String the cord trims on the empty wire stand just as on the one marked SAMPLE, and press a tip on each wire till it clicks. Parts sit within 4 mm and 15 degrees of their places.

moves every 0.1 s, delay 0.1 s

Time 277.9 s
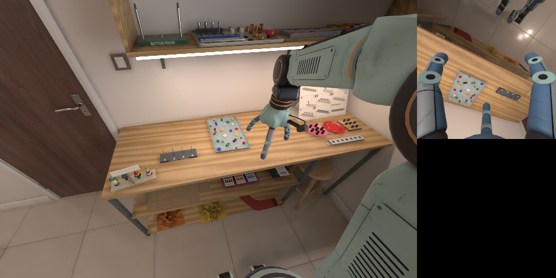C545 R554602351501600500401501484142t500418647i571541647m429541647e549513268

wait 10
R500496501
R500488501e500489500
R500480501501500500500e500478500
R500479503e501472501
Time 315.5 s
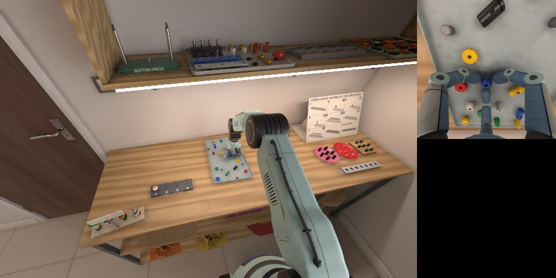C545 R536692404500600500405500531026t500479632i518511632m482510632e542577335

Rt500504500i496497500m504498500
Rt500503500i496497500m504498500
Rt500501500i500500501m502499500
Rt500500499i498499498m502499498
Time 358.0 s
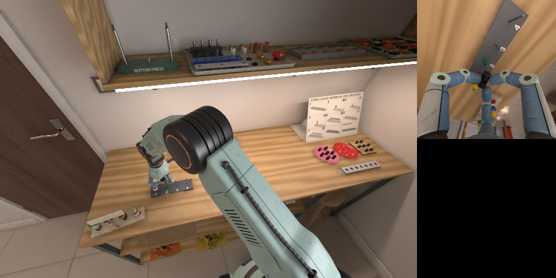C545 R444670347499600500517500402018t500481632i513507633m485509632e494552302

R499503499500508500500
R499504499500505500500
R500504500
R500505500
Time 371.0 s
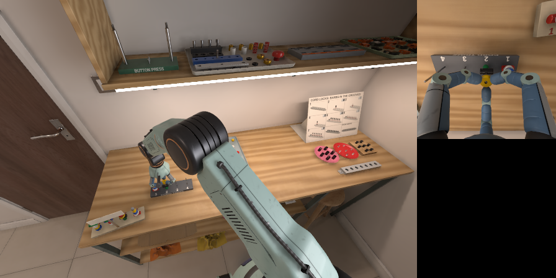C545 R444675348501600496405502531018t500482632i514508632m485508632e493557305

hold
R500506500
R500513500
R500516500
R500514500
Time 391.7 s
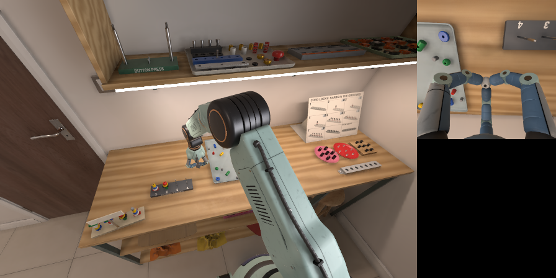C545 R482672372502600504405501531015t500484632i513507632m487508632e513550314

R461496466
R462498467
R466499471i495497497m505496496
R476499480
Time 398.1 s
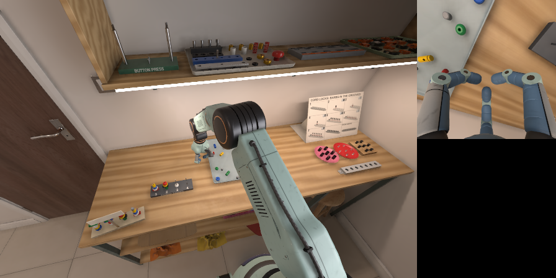C545 R491677389500600501402500480020t500482632i516509632m484509632e518562324

R532508537500486500500
R528506532500490500500
R520505523500493500500
R512503515501496500500
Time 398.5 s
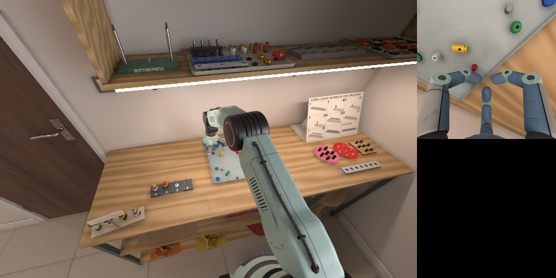C545 R505680404500600500408500460020t500482632i516509632m484509632e526575331

R506501507
R502500502
hold
hold
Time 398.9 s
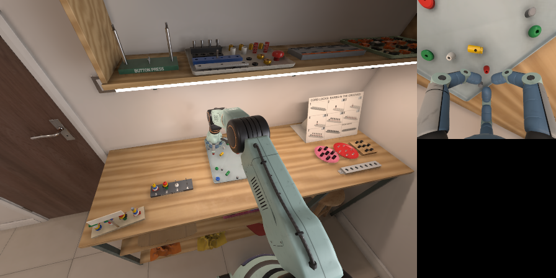C545 R509680408500600500410500457020t500482632i516509632m484509632e528579333

hold
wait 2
R500507500
R500515500
R500520500
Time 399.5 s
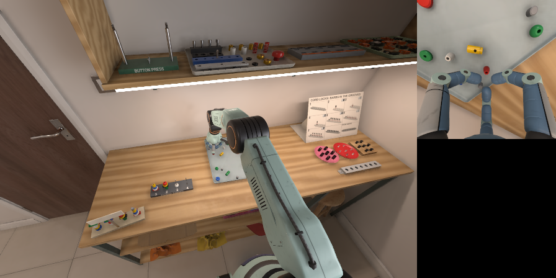C545 R508681408500600500410500457020t500482632i516509632m484509632e527579333

R499520500500499500500
R500519500
R500515500
R500509500
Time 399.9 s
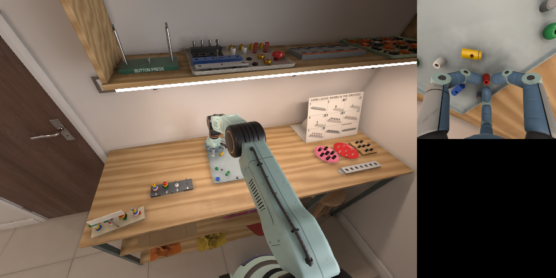C545 R508691408500600500410500456020t500482632i516509632m484509632e527585334

hold
hold
hold
Rt500505500i496498500m504498500
hold
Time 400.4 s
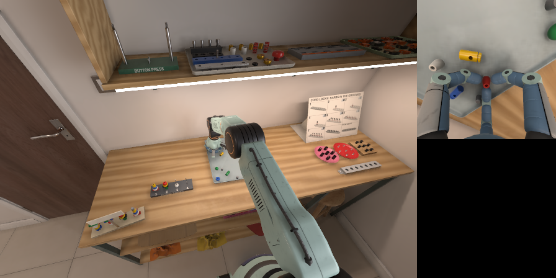C545 R508692408500600500410500456020t500482633i515509632m484509632e527587334

Rt500505500i496498500m504498500
Rt500504500i496497500m504497500
Rt500499500i500499500m500499500
Rt500501499i497498498m502498498
Rt500503497i495497496m505497496
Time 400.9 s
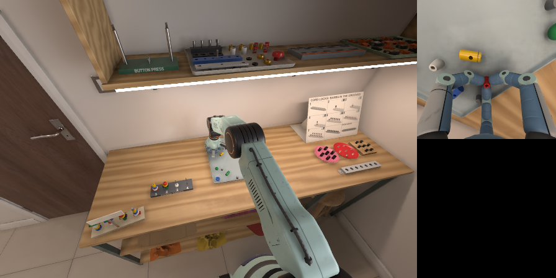C545 R508692408500600500410500456011t500487633i512507633m488507633e527587335

Rt500505496i493497495m507497495
hold
hold
R500493500
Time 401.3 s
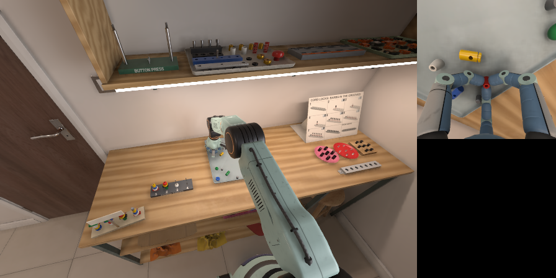C545 R508692408500600500410500456010t500487632i511506632m489506632e527587334

R499486499
R492477491500501500500t500504498
R484472482500503500500
R476475472500507499500
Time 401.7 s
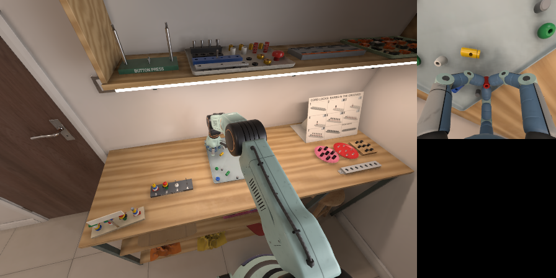C545 R507687406500600500410500457010t500487632i511506632m489506632e526581333

R469483464499511499500
R466487460499514500500
R466487460499517500500
R465487460499519500500
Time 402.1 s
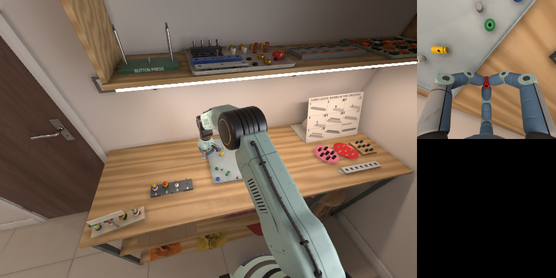C545 R495678393500600501404500471010t500487632i511506632m489506632e520566326

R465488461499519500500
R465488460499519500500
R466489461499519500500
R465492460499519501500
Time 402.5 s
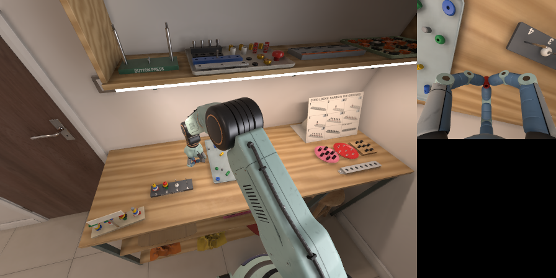C545 R479673376501600501400501498010t500487632i511506632m489506632e512555317

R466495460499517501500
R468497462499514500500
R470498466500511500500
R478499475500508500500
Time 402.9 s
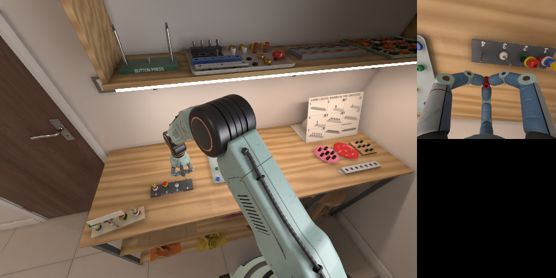C545 R464670359500600500403500524010t500487632i511506632m489506632e504549308

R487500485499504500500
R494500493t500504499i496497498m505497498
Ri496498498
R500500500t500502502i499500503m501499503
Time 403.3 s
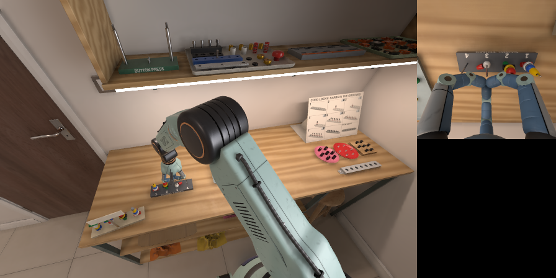C545 R458670351500600500405500531001t500491630i507504629m493504629e501548304

Rt500503502i498500503m502499503
Ri497499502m503499502
R501500500500498500500t500490500i508505500m492505500
R502500502500493500500t500488499i510506499m490506499
R504501503500486501500m491505499
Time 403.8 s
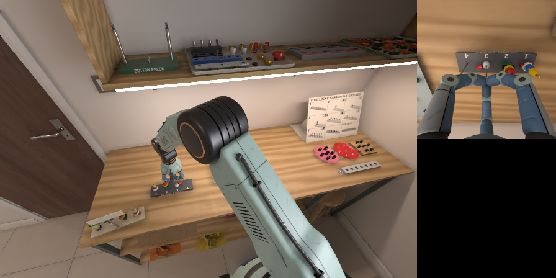C545 R458670351500600500405500530000t500492634i507504634m493504634e501548304

R507501505500475501500
R508501506500465501500
R509502507500459502500
R508505506500460502500
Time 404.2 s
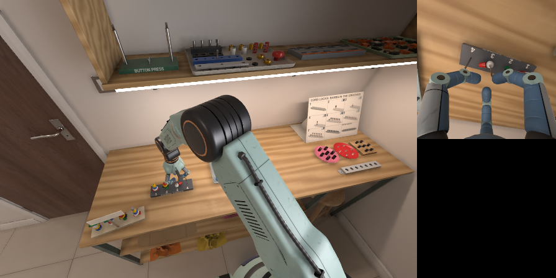C545 R460670353499600499400499494023t500480633i517510632m484510632e502548305

R507515505500464501500
R505525504500473501500
R503530502500486501500
R501529501
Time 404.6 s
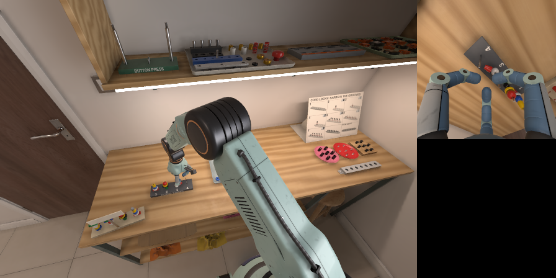C545 R463676355498600498416497446023t500480633i517510633m483510632e503552309

R500523500
R500517500
R500514500
R500511500
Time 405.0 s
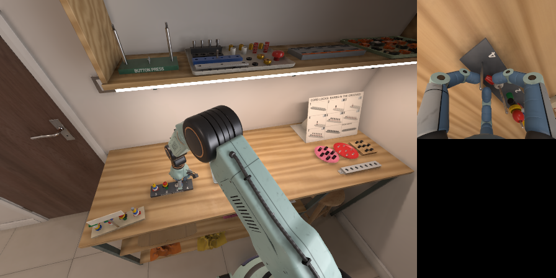C545 R464687355497600498418496442023t500480633i517510633m483510632e501559312

R501506500
hold
R500500500
hold
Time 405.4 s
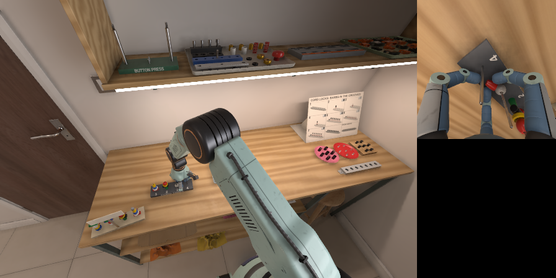C545 R464690355497600498418496443023t500480633i517510633m483510632e500561313

Rt500506500i496497500m504497500
hold
Rt500505500i496497500m504498500
Rt500504500i495498500m502499500
Rt500504500i500501500m500501500
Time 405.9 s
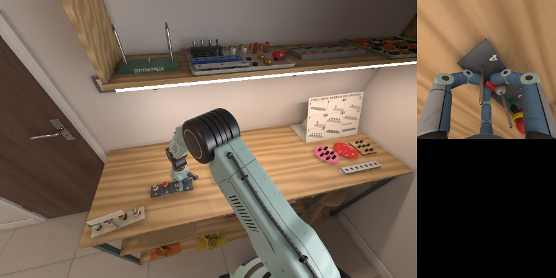C545 R464690355497600498418496443015t500486633i514507633m486507633e500561313

Rt500504500
Rt500504500
Rt500505500
Rt500505500
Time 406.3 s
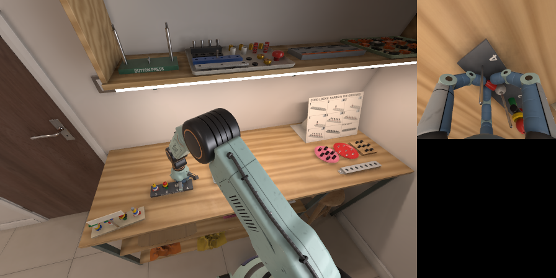C545 R464690355497600498418496443012t500491633i514508633m486508633e500561313

Rt500500499i497499498m502498498
Rt500501498i495497497m505497497
Rt500502497i492495495m508496495
hold
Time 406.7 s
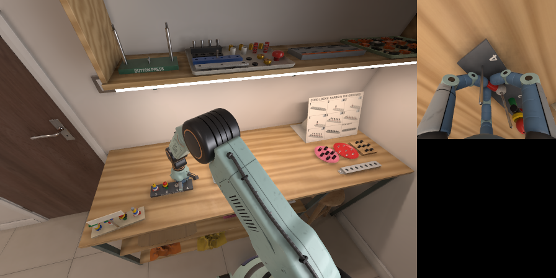C545 R464690355497600498418496443008t500494632i513507632m487507632e500561313

Rt500503498i493497496m507497496
hold
hold
hold
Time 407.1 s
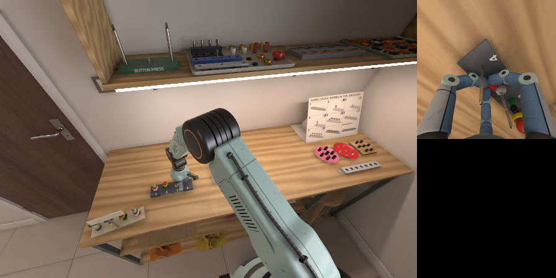C545 R464690355497600498418496443005t500495631i512505631m488506631e500561313

R500493500
R500484500
R500469500
R500459500499501500500
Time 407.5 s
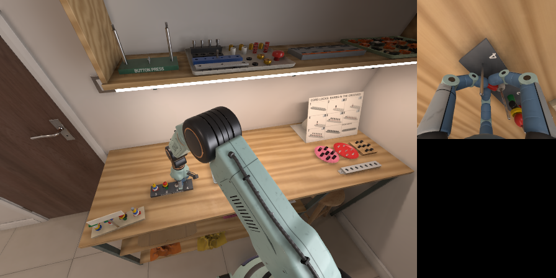C545 R464687355497600498418496443005t500495631i512505631m488506631e501558312

R502458501497508502500
R505467503494516504500
R508480505490524505500
R510492506487529506500i493499497
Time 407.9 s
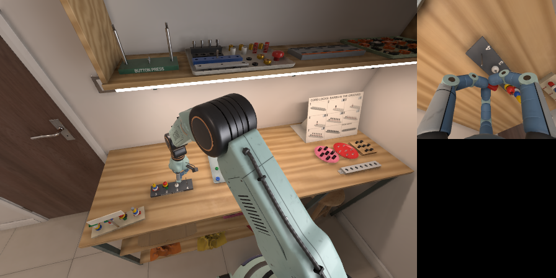C545 R465670356493600495412492453005t500495631i512505631m488506631e507548308

R510499507485531505500i493499496
R510501507484532505500
R509502506483532503500t500502499
R509501506482531502500
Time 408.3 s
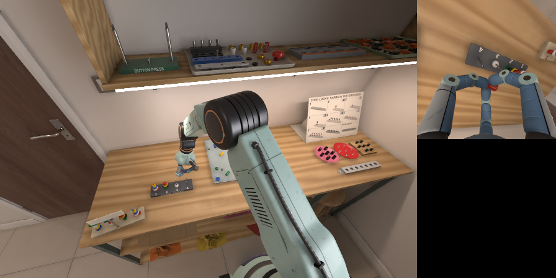C545 R468668358480596480402480500005t500495631i512506631m488505631e513550314

R509501505480530501500i493498496m507498496
R508502505479529500500
R508502505479528499500
R508502505478527498500
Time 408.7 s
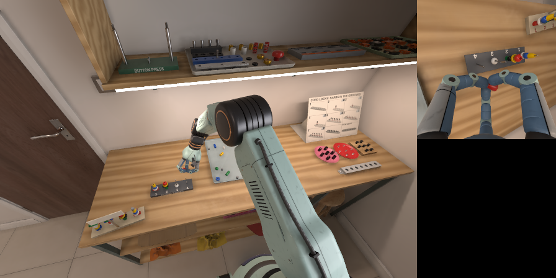C545 R472669360466588466414486548005t500495631i512506631m488505631e519557321

R508502504476527497500
R508502504476526496500
R508502505475524495500
R507503505474523494500m508499496
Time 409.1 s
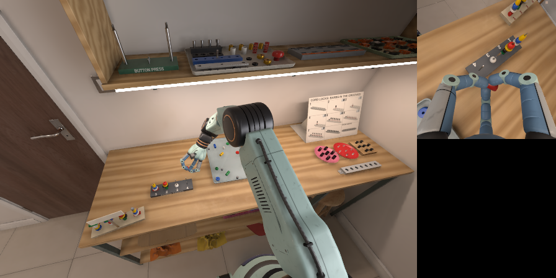C545 R475669361454576454440512579005t500495631i512506631m488505631e524565327

R507504504472522493500
R507505504472521493500
R506507503472519492500
R504509502471518491500
